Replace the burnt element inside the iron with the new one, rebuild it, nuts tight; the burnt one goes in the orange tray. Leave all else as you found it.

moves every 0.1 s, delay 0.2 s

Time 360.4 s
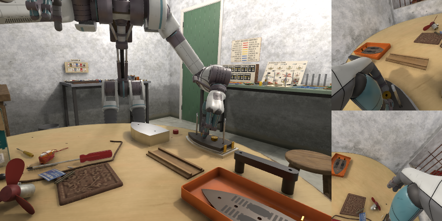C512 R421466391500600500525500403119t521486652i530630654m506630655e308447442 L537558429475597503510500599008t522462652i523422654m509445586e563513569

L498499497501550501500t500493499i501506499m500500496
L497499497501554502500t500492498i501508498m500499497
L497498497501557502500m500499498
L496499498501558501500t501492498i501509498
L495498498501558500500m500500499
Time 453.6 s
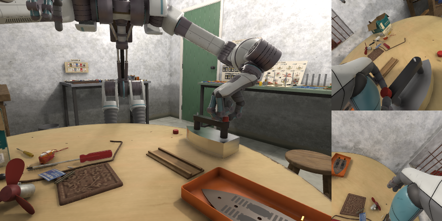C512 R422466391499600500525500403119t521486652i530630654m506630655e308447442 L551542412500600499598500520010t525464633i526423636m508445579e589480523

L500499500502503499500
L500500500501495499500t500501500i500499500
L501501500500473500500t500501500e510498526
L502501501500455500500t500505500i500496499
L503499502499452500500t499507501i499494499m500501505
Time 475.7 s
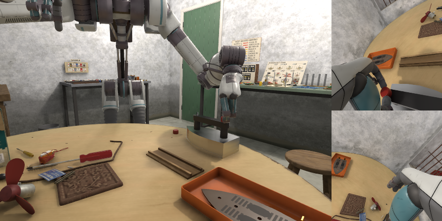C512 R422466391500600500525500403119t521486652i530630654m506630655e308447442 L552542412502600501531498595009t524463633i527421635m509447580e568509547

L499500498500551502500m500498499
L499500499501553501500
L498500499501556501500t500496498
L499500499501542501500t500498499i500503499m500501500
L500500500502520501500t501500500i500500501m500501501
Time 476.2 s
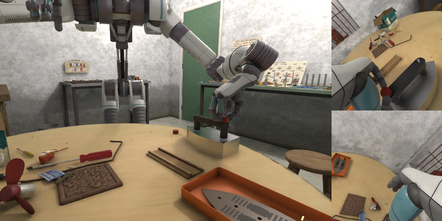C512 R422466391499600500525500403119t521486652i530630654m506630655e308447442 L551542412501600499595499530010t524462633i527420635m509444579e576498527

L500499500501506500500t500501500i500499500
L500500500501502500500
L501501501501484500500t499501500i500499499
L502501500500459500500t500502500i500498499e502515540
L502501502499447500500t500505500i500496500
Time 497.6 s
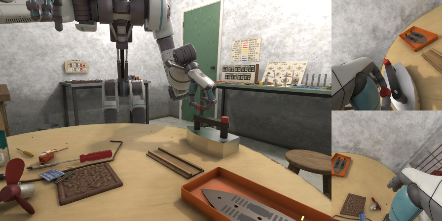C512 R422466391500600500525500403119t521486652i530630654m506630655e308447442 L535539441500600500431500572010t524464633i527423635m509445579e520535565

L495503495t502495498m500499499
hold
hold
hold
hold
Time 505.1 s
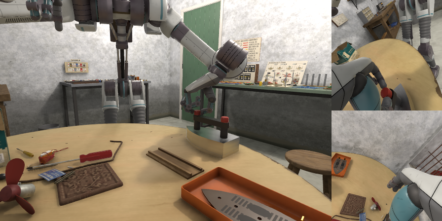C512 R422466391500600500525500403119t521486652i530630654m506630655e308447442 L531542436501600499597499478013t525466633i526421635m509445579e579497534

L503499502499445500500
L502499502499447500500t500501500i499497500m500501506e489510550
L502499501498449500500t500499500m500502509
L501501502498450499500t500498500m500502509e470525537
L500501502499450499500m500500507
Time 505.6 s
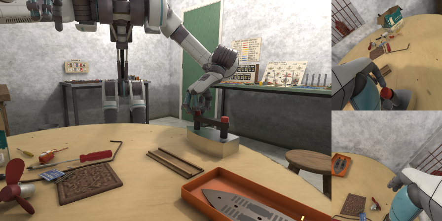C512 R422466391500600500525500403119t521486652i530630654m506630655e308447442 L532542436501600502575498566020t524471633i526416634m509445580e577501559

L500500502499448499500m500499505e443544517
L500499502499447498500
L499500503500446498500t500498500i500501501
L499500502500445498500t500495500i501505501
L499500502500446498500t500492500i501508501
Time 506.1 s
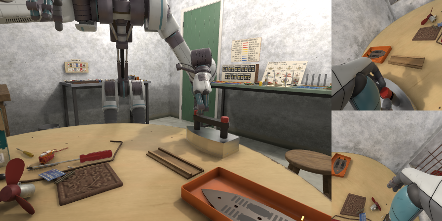C512 R422466391500600500525500403119t521486652i530630654m506630655e308447442 L532542437499600501490499599018t524469633i525415635m509446592e553520571

L498499501500463497500t500490500i501505500
L498499501501484497500t500503500i500506500
L500500500501495498500t501503498i500503498
L501500500501500499500t502500498i501505497m500500498
L500501500501520500500t501495497i501506496m500501496
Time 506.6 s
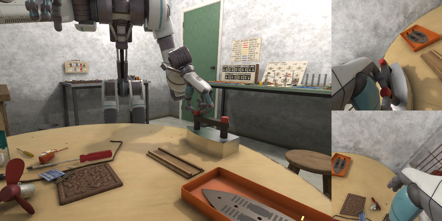C512 R421466391500600500525500403119t521486652i530630654m506630655e308447442 L532542438499600500425499566010t523463634i526420637m509446592e522534562

L500500499500543500500
L501499499499553500500t500495499i501507498m500500496
L501499499499555501500m500500496
L500499498500554502500m500500496
L500499498500552502500m500500496
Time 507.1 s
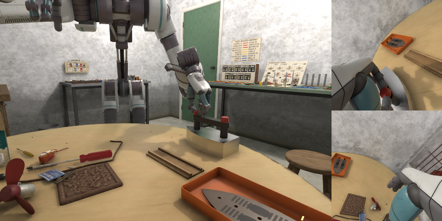C512 R421466391500600500525500403119t521486652i530630654m506630655e308447442 L532542437502600501466499594010t525464632i526422635m509447588e542526569

L500499499500551502500e559453487
L500499499500551502500m500500496e544462476
L500500499500550503500
L499500499501551502500e519483459
L499499499501553501500m500499498
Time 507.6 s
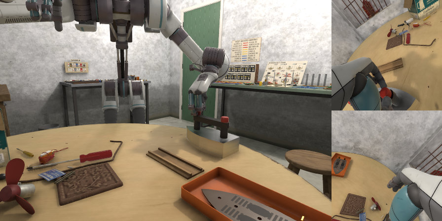C512 R422466391500600500525500403119t521486652i530630654m506630655e308447442 L532542437503600500559498581010t525464633i526423636m509446582e576502564

L498499499501556502500
L498499499501558501500
L499499499501542501500
L500499499502518501500
L500499499501504500500
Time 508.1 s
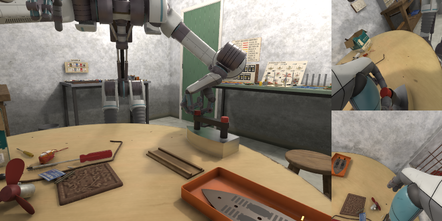C512 R422466391499600500525500403119t521486652i530630654m506630655e308447442 L531542436501600498600499493010t525464633i526423636m509445579e581496539

hold
Li501506497m500499500
L500499499501501500500t500498499i501503499
L500499499501503500500t500501500i500501500m500501500
L500499500501503500500i500499500m500501500
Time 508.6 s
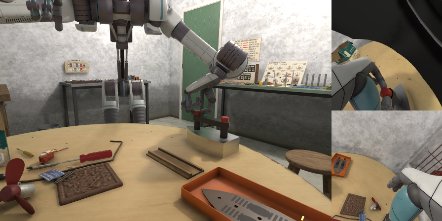C512 R422466391500600500525500403119t521486652i530630654m506630655e308447442 L531542436500600499597500478010t525464633i526423636m509445579e580495534

L500499500500502500500
L501500499500485500500t500501500i500499500
L502500499500460500500t500502500i500498500e502505539
L503500501500446500500t499506500i499494499m500500502
L503500502499445500500t499505500i499493499m500500507
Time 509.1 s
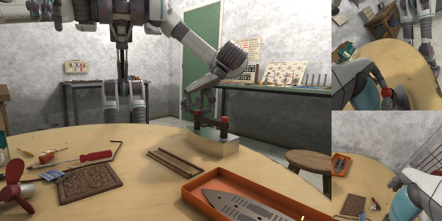C512 R422466391500600500525500403119t521486652i530630654m506630655e308447442 L531542436500600500599500483012t526466633i526421636m509446579e580495535

L502500502499447500500t499502500i499496499m500500507e496505552
L501500501499450500500t499498500m500500508
L501500501498452500500m499500507e481517540
L500499502498452499500m499500506
L500500503499451499500e455539524
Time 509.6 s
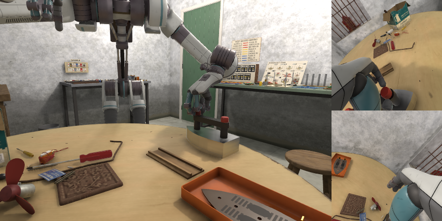C512 R422466391500600500525500403119t521486652i530630654m506630655e308447442 L532542437500600502569498572020t525470633i525414635m509446586e579498561

L500499502499449499500
L499500502499447498500
L499500502500445498500t500498500i500503500
L499500502500444498500t500494500i501507500
L498500502500452498500t500491500i501510500
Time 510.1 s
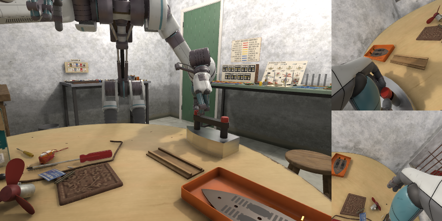C512 R422466391500600500525500403119t521486652i530630654m506630655e308447442 L532542437498600501483499599018t524469633i525414635m508446592e554519571

L497499501501472498500t500497500i500500499
L499500500501490498500t501501499i500499499m500500499
L500500500501497498500t501500498i500502498m501500496
L501500500501507499500t502497497i501504498
L501500499500529499500m500500496
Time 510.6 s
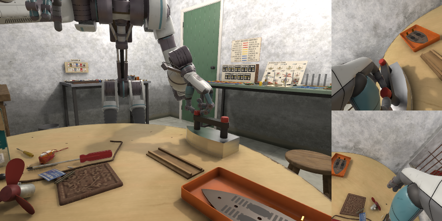C512 R421466391500600500525500403119t521486652i530630654m506630655e308447442 L532542438499600500426499567012t523465634i526419635m508446592e527533562

L501500498500548500500t501494499i501505499m500500496
L502499498500554501500t500495499m500500496e580456524
L502499499500554502500t499495499m500500496
L501500498500553502500m500500496
L501500498499551503500t499494498i501506498m500500496e560450493
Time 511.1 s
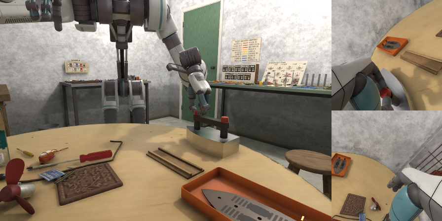C512 R421466391500600500525500403119t521486652i530630654m506630655e308447442 L532542437502600501475499597010t525464633i527422634m509446586e550521569

L501499498500549503500m500500496
L500499498500548502500m500499497e534468473
L500500498500548502500
L500500498501549502500e511489459
L499500498501551502500
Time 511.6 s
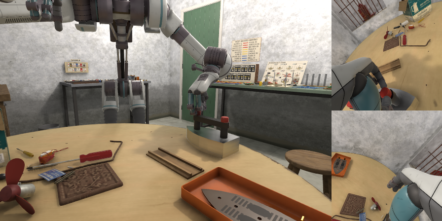C512 R422466391500600500525500403119t521486652i530630654m506630655e308447442 L532542437502600500564498577010t525464633i527422635m509445580e580498563

L498500499501554502500
L498500499501556501500t500496499i501505498
L499499499502540501500t500498499i500502499
L499499499502518500500t500501500i500499500
L499500500501506500500
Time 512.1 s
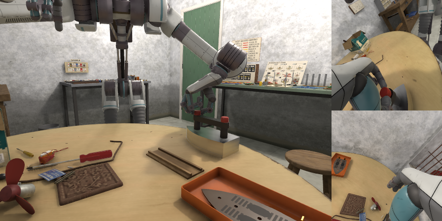C512 R422466391499600500525500403119t521486652i530630654m506630655e308447442 L531542437501600498600499491010t525464632i527422635m509445579e582494538

Lt500501500i500499500
L501500499501482500500t500501500
L502500499500457500500t500503500i500498500
L502500501500446500500t500505500i500496500e505503555
L503499502499447500500t500504500
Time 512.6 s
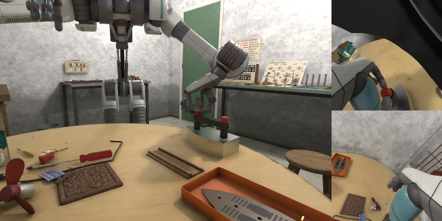C512 R422466391500600500525500403119t521486652i530630654m506630655e308447442 L531542436501600500599499484013t525465633i526420635m509445579e582494535

L502499502498449500500t499501500i499497500m500501506
L501499501498452500500m500502509e493506544
L500500501499454500500m500502509
L500500501499454500500t500500501m500500508e473525531
L500499502498453499500m500499505
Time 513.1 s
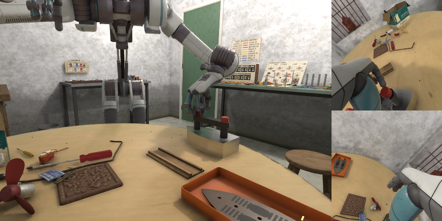C512 R422466391500600500525500403119t521486652i530630654m506630655e308447442 L532542437500600501570499572018t524469633i526415635m509446584e582495560

L500500503499451498500e448546517
L500500503499448498500m500499502
L499500502500446498500t500497500i500502500
L499499501500445498500t500494500i501506500
L498500501500449498500t500491500i501509500
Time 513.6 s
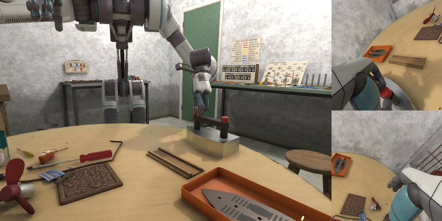C512 R422466391500600500525500403119t521486652i530630654m506630655e308447442 L532542438499600501487499599018t524469634i525415635m509446592e559515571

L498499501500468498500t500497500i500501500
L499499500t501501499i500499499m500500499
Lt501499498i500501498m500501496
L501500500501500499500t501497497i501504498
L500500500t500498498i500501499m500500496
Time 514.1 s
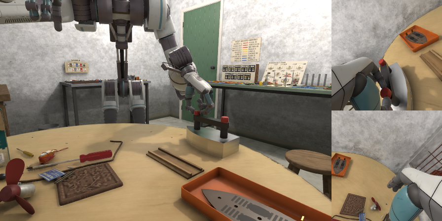C512 R421466391500600500525500403119t521486652i530630654m506630655e308447442 L532542438499600499427499568012t524465634i526419635m509445593e531531563

L500500500500505499500t500497499i500501500m500500496
L500500499500525500500m500500496
L501500498501545500500i500502500m500500496e565467525
L502499498500554500500i500503500m500500496
L502499499500556502500t500496499i501504499m500500496
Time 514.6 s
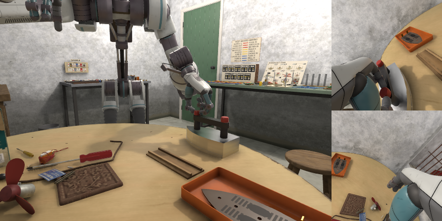C512 R421466391500600500525500403119t521486652i530630654m506630655e308447442 L532542438500600500438500579011t524464632i526420634m509446586e537529565

L501499498500554503500m500500497
L501499498499550503500t500495499i501504498m500499497e559448492
L501499498499548503500
L500499498500547502500i500504498m500499498e532467474
L500499498501547502500t500494498i501505498
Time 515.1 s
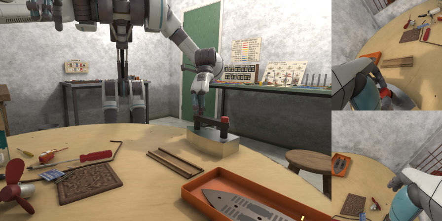C512 R422466391500600500525500403119t521486652i530630654m506630655e308447442 L532542437502600501532499595010t525464633i527422635m509446581e575502568

L499499498501548502500e509491460
L499499498501550502500
L498499499501553502500
L497499499501556501500i500505498
L498499499501542501500t500498499i500502499
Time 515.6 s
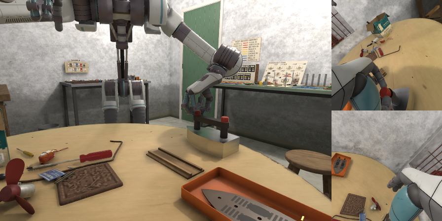C512 R422466391499600500525500403119t521486652i530630654m506630655e308447442 L531542437502600499594499534010t525463633i527421634m509445579e585492550

L498498499502520500500t501500500i500499500
L499499500502507500500t500501500
Li500499500
L500500500501484500500t499501500i500499500
L501500499500459499500t499502500i500498500
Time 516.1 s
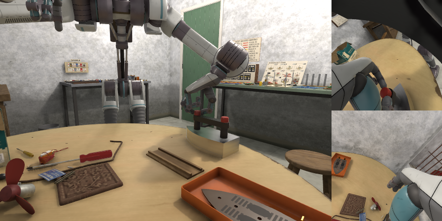C512 R422466391499600500525500403119t521486652i530630654m506630655e308447442 L531542437500600499597500475012t526465633i526420635m509445579e583492533

L502500501500447500500t499504500i500497500
L502499502499448500500t500504500e504500553
L502499501498451500500t500502500i500497500m500501503
L501500500498453500500t499500500i499498500m500500507
L501499500499455500500m500500507e489510536
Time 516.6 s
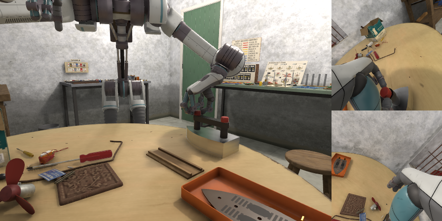C512 R422466391500600500525500403119t521486652i530630654m506630655e308447442 L532542437501600501591499541017t525469633i526417635m509445579e585492551

L501500501499456500500m500500508
L500500502498455499500m500500507e468532526
L500500503499454499500m500501506
L500500502499451499500m500500503
L500500501499447498500t500499500i500501500m500500502
